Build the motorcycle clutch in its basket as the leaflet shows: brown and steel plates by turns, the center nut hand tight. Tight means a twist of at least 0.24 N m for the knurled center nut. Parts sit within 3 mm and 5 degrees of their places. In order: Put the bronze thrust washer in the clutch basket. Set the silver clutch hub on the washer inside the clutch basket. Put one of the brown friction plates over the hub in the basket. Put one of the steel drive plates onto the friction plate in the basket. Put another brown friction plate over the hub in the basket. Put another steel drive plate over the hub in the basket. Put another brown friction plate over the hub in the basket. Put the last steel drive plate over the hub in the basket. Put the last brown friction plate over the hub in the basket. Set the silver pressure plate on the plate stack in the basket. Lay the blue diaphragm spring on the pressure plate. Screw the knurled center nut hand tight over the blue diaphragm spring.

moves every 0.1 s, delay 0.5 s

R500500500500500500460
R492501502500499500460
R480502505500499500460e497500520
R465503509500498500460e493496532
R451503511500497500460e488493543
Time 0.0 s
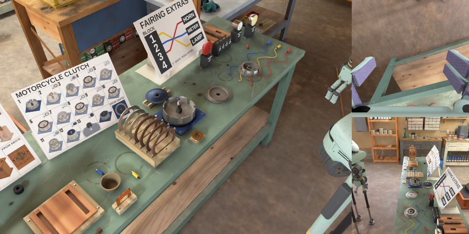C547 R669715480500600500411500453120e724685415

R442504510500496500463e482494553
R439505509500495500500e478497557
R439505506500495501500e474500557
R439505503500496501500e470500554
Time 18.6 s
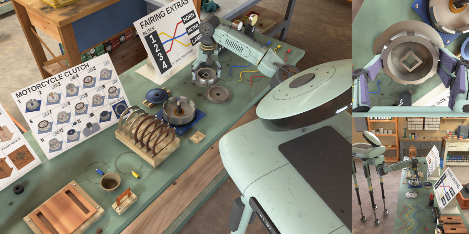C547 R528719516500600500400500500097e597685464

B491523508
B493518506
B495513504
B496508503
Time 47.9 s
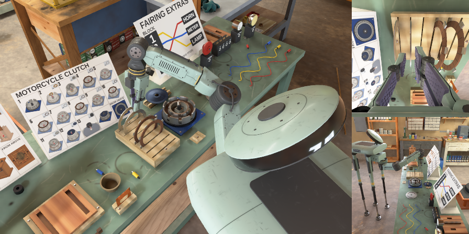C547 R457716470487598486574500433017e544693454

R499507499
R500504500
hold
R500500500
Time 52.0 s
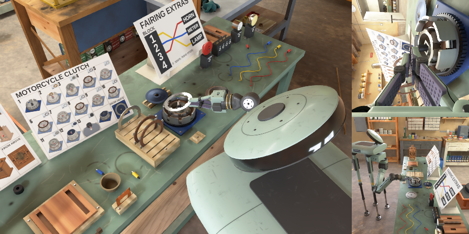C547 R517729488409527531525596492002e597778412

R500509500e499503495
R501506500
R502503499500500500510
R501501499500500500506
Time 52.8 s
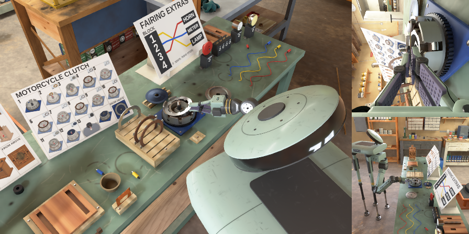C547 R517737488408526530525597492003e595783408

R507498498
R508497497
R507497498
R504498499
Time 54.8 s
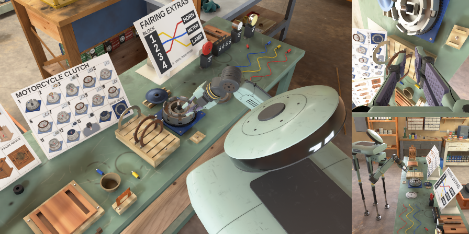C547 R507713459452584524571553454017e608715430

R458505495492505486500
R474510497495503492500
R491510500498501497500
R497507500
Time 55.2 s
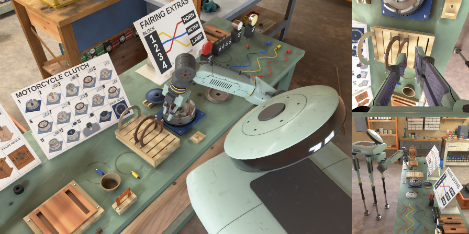C547 R486710451484598509577518439017e579685442

R500504500
hold
hold
hold
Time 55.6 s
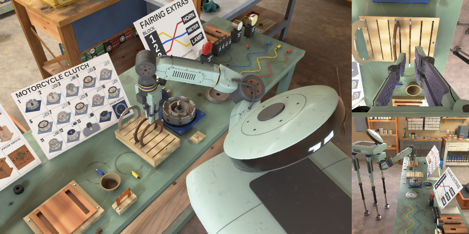C547 R474713450500600500575500434017e560678446

R499506500
R499512500499501500500
R499514500
R500512500500500500483e502502501
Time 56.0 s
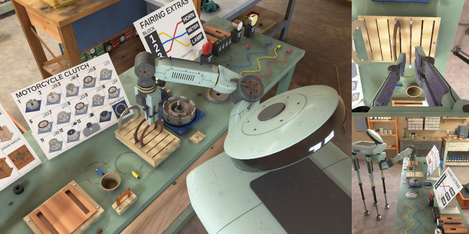C547 R474714450500600501575501434017e560679446

R500508500
hold
hold
R500500500
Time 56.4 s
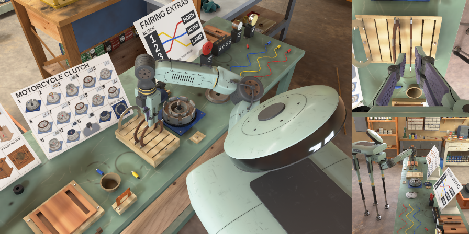C547 R473718450500600500575500433017e560681447

hold
hold
hold
hold
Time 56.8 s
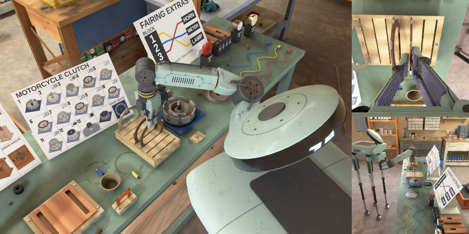C547 R473720450500600500575500434003e561681447

R500486500
R501472501
R506463506e498485492
R514462514e503486491
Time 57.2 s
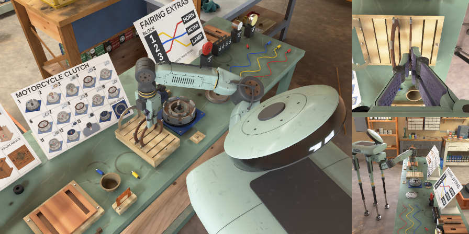C547 R473720450500600500575500434003e561681447

R526467529e511493493
R536475540e518500495
R542482544502499504500e528506494
R542485540506498508500e538512493
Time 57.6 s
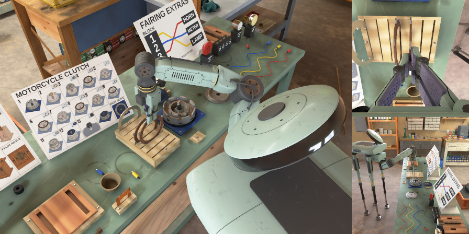C547 R474710451500600500575500434003e560678445

R536493527510496515500e549522491
R527501515513494521500e557534489
R523507509515493524500e559547487
R521508508514493524500e554556486
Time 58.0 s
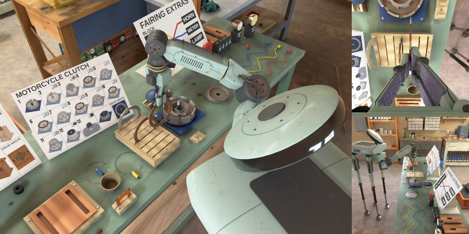C547 R487699465497600500575502434003e567677443

R520511509514493524500e547566485
R520514510514493525500e540575482
R520518512514492524500
R520523514514492524500
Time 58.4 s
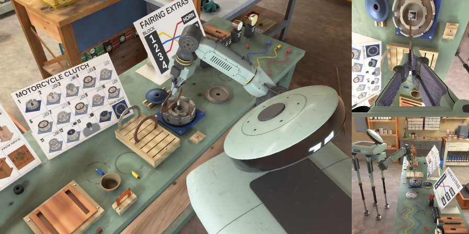C547 R500698474469594517575535443003e590690438

R518527516514493524500e509594472
R516529516514493524500e497593468
R514534516514493523500e483592467
R512538516512494521500e473585467
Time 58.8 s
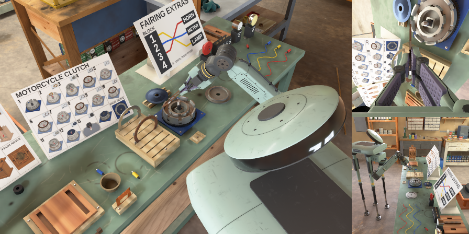C547 R509704478437572529561569462003e607721431

R507536511508496514500e474560474
R503530504e483533483
R501519501e493515490
R500510500e498506495
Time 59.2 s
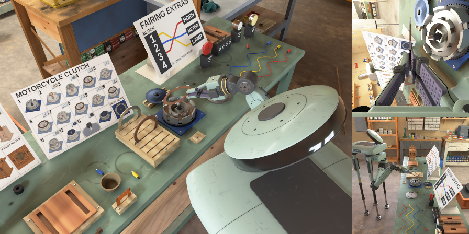C547 R516718486412534533531594487003e606760418

Re500502499
R500501500500500500500
hold
hold
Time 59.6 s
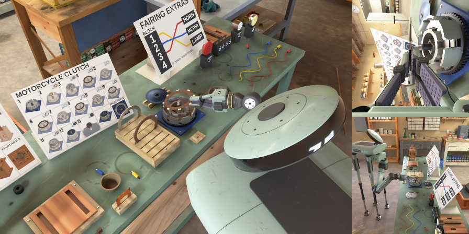C547 R518728488409525532523597492003e598778410

R500505500
R499511500
R499513500
R500512500
R501510500
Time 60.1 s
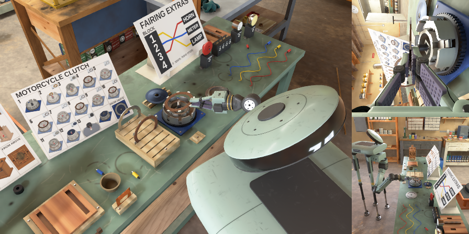C547 R518729488409525532524597492003e598779410

R501510500500500500510
R500506500500500500506
hold
hold
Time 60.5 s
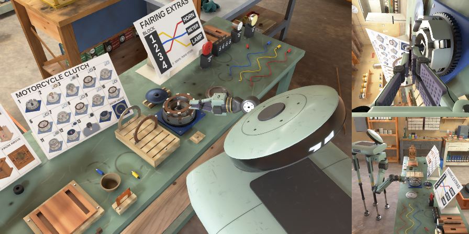C547 R517733488409525532523597492003e596782408

hold
hold
hold
R505499498e504498497
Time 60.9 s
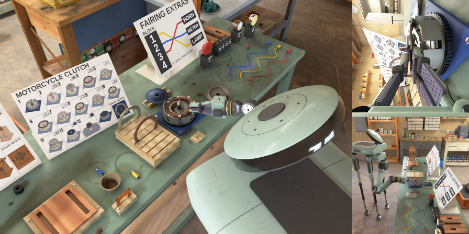C547 R518737488409525532523597492012e595784406

R510497496e507496496
R511491496499500497500
R507484497497500493505
R497475497493501487500
R485470496490502481500
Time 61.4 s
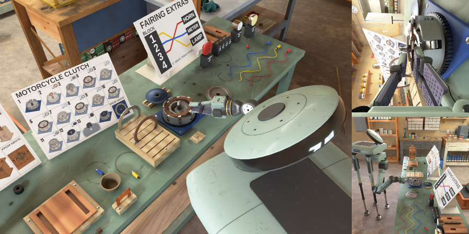C547 R518737487409525532524597492012e595784406

R466474493486503478500e517420547
R449483492484504478500e500417552
R441488492483505479500e482417554
R440488492483506479500
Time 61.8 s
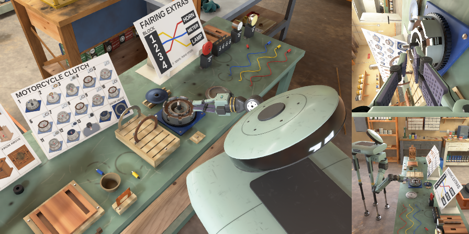C547 R521730486412536531533593487015e602773411

R441488492483507479500
R439488491482506479500e436427542
R441489492483506479500e425434533
R441489493483506479500e416444524
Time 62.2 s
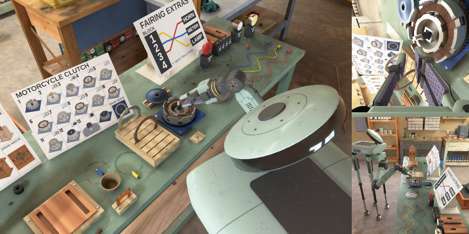C547 R499721482433571522562569463017e603739432

R441489493483506479500e408454515
R444491493484505480500e408465505
R456498494489504485500
R473507496494503491500
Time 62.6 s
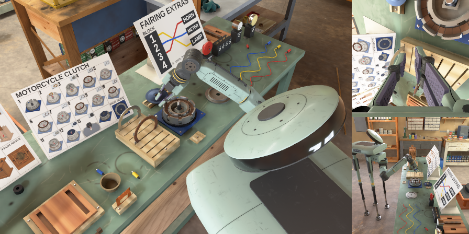C547 R477717479457590507574539445017e577708451

R489509499497501496500
R497506501
R500503501
hold
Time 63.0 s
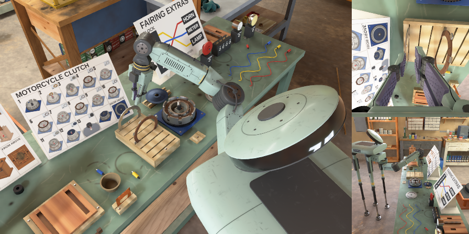C547 R454713476484598488575504434017e540692454

R500501500
hold
R500501500
R499506499
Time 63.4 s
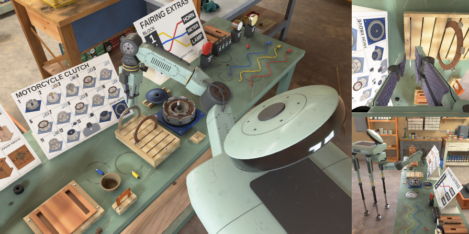C547 R451716476488598485575499434017e535693454

R498512499500501501500
R498514498
R499511499500500500483
R500507499
R500504500
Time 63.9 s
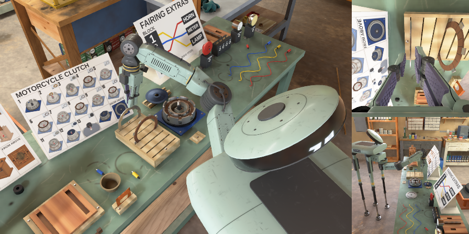C547 R451717476487598486575500434017e535694454

hold
hold
hold
hold
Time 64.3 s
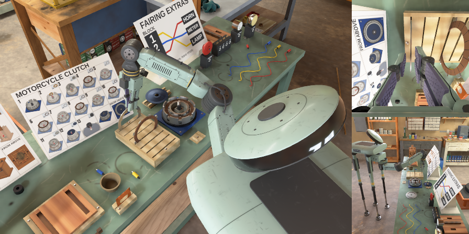C547 R450722475487598486575500433013e536697455

hold
R500486500e497489497
R501471501e493481494
R505461506e491478492
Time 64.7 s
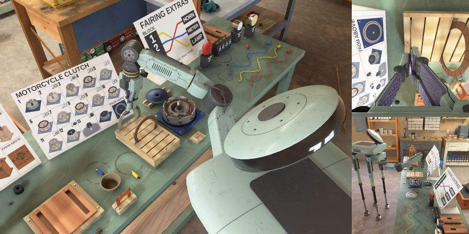C547 R451722475487598486575500433002e537697455

R512462513e493479492
R524466527e497483493
R536471538e504483492
R544477540503500503500e519487495
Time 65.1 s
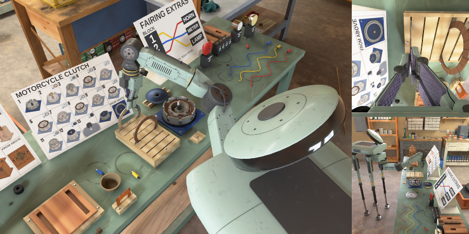C547 R451716476487598485575500433002e535693454

R546482533507499507500e537494499
R542490518511497513500e563506501
R536499502513496518500
R534505492515496521500
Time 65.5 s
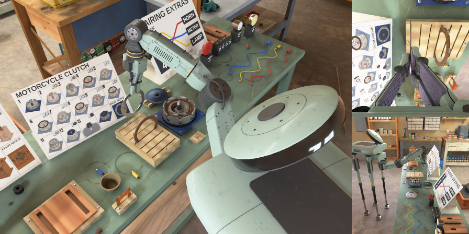C547 R460702486487598485575500433002e534685451

R536507490516496522500
R536510491516496523500e577554481
R536513491517495523500e570563475
R536518492517495523500e558575472
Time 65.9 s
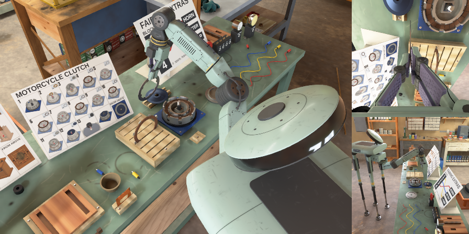C547 R477697494470595499575523438002e558687451

R536521493517495523500e547585466
R536526494517495523500e534592460
R536529495517495523500e518599455
R534532497516495522500e501597452
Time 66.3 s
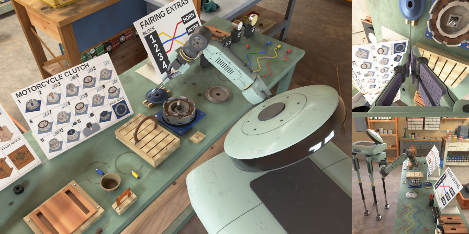C547 R493701491441578519564560452002e591709443

R531537498516495521500e486594450
R521536499512497515500e480570460
R509531499
R502522499501499501500
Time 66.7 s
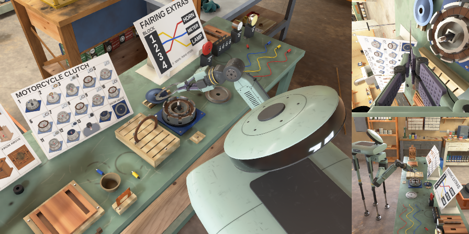C547 R508712488417547530541588475002e606747427

R500513500
hold
hold
R500500500
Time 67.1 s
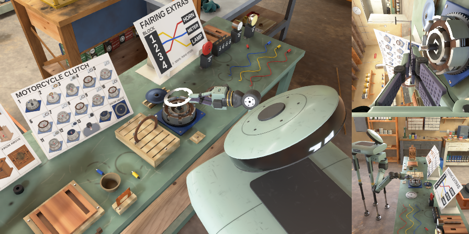C547 R517726488408522533521597493002e599777410

hold
hold
R500504500
R499509501500499501500
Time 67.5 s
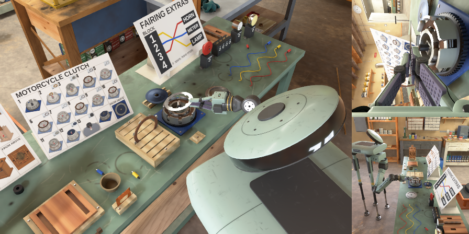C547 R517729488408523532521597493002e598779409

R499512501
R500512500500499500500
R500511500
R500510500
R501507500
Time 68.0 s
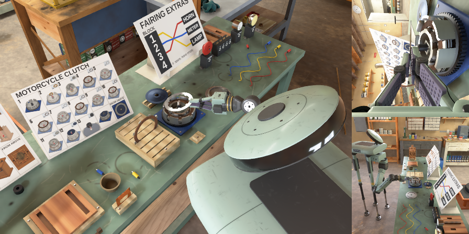C547 R517731488408522532521597493002e597781408

R502503499500500500510
R501501499500500500506
hold
R500500500
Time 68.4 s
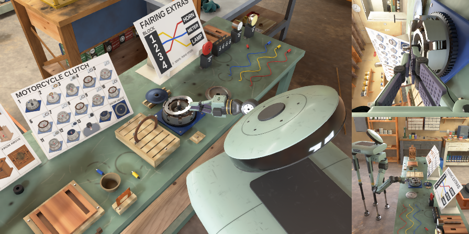C547 R517736488408522531521597493002e595784406

hold
R503499499
R506498498e505497497
R508497498
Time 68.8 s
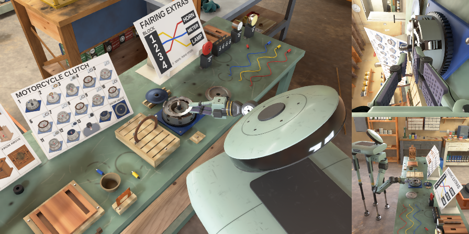C547 R518737488408522531521597493012e595785405

R508498498
R506499498
hold
hold
hold
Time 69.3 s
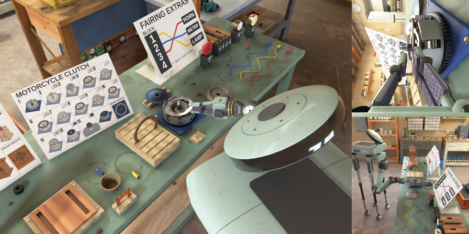C547 R520736487408522531521597493012e596784405

R501488499498501494500
R501476496495501487505
R496468486492503480500
R488468475489505477500e534425528
R481470464487507476500e529416527
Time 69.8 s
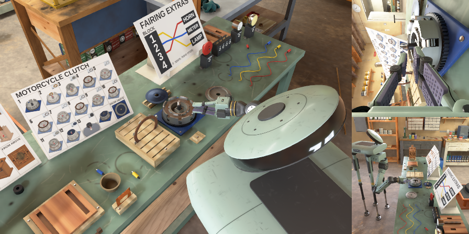C547 R521736487408522531521597493012e596784404

R475474458486507477500e516412529
R470478458486508477500e502410531
R467480462486508477500
R462483468486508478500e468407534
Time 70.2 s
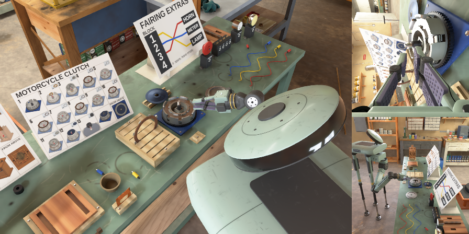C547 R520726483416544531541590484017e609761414

R456487475486508478500e453413533
R449491483486508477500e434419533
R443494490486507478500e420432530
R439496495487507478500e410445525
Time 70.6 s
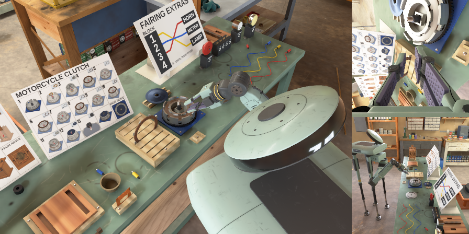C547 R509716466440575527565566462017e610722428

R441499499488507480500e409461518
R456505500492506485500e431480510
R474511500495503492500e460495506
R490511501498501497500
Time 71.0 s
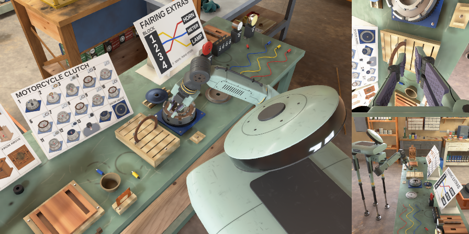C547 R490711456472595515576532443017e584688441

R497507501
R500504501
hold
hold
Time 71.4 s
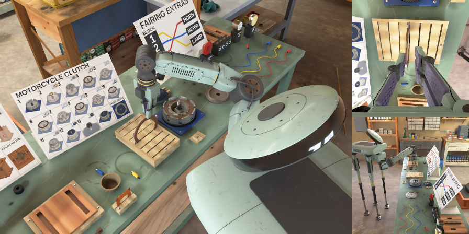C547 R468711455499600501575502434017e554677446

R500500500
R500501500
R500506500
R500512501
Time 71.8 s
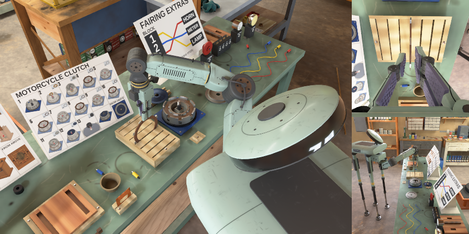C547 R467714455500600500575500433017e553678447

R500514501
R500512500500500500483
R500507500
R500503500
hold
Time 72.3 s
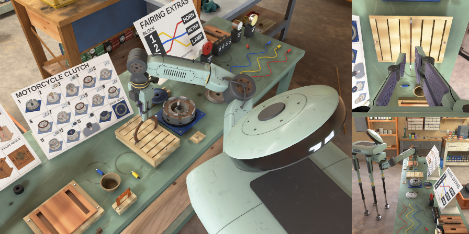C547 R467716456500600500575500433017e554679447

hold
R500487500e499492496
R501474501e497487493
R504464504e497485492
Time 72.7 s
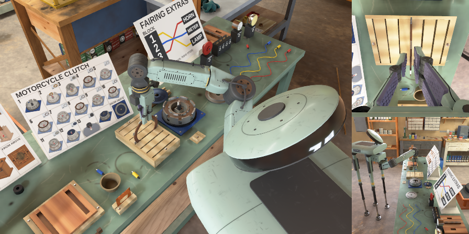C547 R467720456500600500575500433006e554681448

R509463510e499487493
R521468523e507492494
R532476535e515498496
R538480542501500502500e521501496
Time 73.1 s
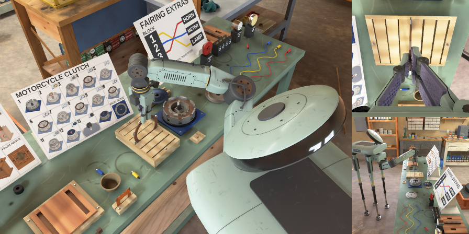C547 R467716456500600500575500433003e554678447

R539482540503499504500e526502495
R537489528507497511500e543510493
R532497515512495518500
R528503507514494522500
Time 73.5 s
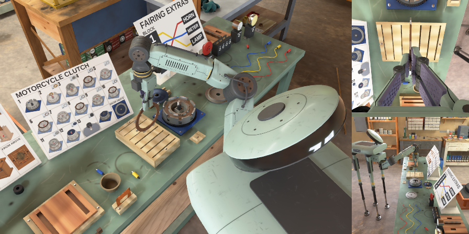C547 R473702463500600500575500433003e556675444

R525506504514493523500
R523508504513493523500e558551485
R523510504513493523500e551558483
R523513505513493523500e545568481
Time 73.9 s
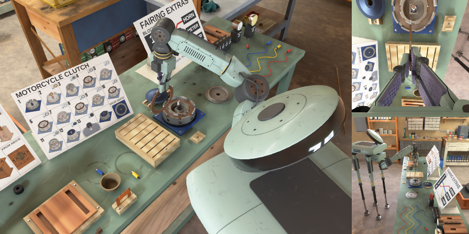C547 R490696477484598509576518437003e574680442

R523517507513493523500e537578479
R521520508512494522500e527583476
R521523509513494523500e515588473
R520526511513494523500e504592470
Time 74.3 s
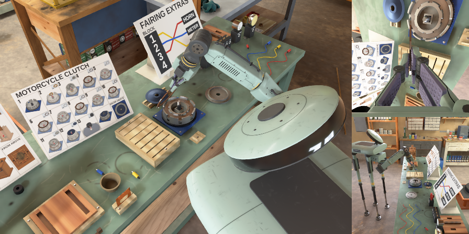C547 R499699479455586523571550450003e598700436

R519529511513493523500e492592467
R517533511512494520500e481585467
R514537511511495518500e472577468
R508534507507497511500e476553475
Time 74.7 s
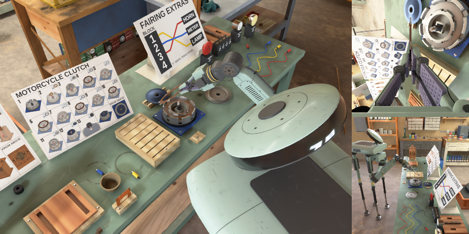C547 R509706482428561532553579468003e610735426

R502527502503499504500e485529484
R500516500e494512492
R500509500e498505496
hold
